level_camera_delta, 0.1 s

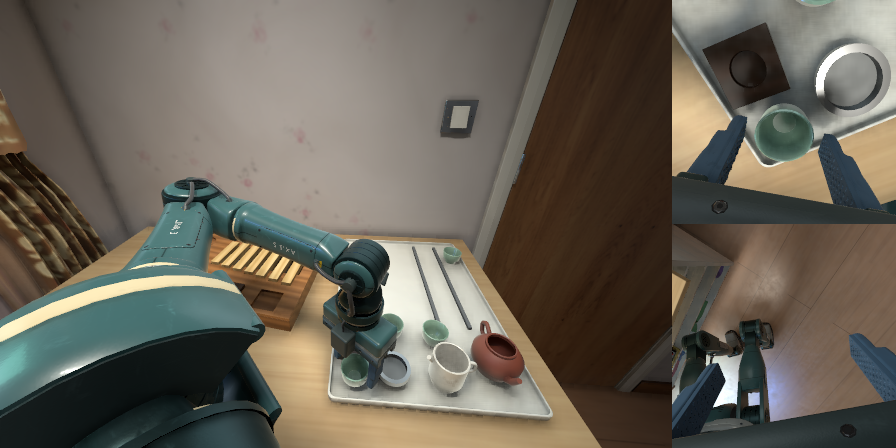R 456 155 -154, 0 100 0, 65 0 -76, 110. L 33 420 267, -1 100 0, 72 0 -70, 64. Base. Head 50 29. Camera 1270, 0 48 88, 100 0 0

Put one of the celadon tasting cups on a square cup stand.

R500500500 L500515500500501499500 B500500500 E500500
